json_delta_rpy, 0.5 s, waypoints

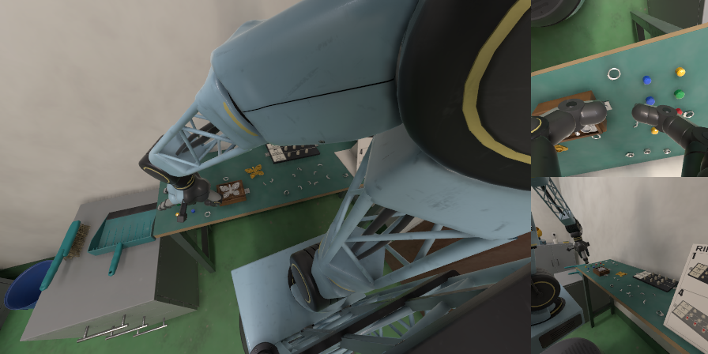R 405 275 83, 22 -1 -98, 38 92 8, 28, tips 0 -27 157, 30 125 157, 0 24 160, -30 125 157. Camera 12 177 624, 60 -22 -77, -35 -94 0

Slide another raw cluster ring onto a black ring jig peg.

{"arm": {"position": {"x": -4.6, "y": 2.1, "z": -22.5}, "rotation": {"roll": 3.0, "pitch": 4.3, "yaw": -36.5}, "thumb": {"thumb_x": 0.0, "thumb_y": 0.1, "thumb_z": 0.1}, "index": {"index_x": 0.0, "index_y": 0.2, "index_z": 0.4}, "middle": {"middle_x": 0.0, "middle_y": 0.7, "middle_z": 0.4}, "ring": {"ring_x": 0.0, "ring_y": 0.0, "ring_z": 0.2}}}
